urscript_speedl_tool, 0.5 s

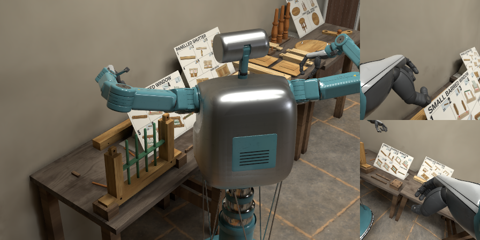R 605 1033 2116, -30 93 -19, -74 -11 66, 23, tips 15 28 125, 24 66 125, 6 66 125. L -268 1014 2016, 41 73 54, 53 29 -79, 28, tips 16 -17 107, 16 -77 107, 6 -44 74. Base. Camera 1387, 0 52 85, 100 0 0

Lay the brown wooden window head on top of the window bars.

speedl(in_tool([0.000, 0.000, 0.000, 0.00, 0.00, 0.00]), a=5) # right
rq_move(192) # right
set_thumb([0.000, 0.000, 0.000]) # right
set_index([0.000, 0.000, 0.000]) # right
set_middle([0.000, 0.000, 0.000]) # right
speedl(in_tool([0.000, 0.000, 0.000, 0.00, 0.00, 0.00]), a=5) # left
rq_move(180) # left
set_thumb([0.000, 0.000, 0.000]) # left
set_index([0.000, 0.000, 0.000]) # left
set_middle([0.000, 0.000, 0.000]) # left
set_base([-0.002, 0.006, -0.043])
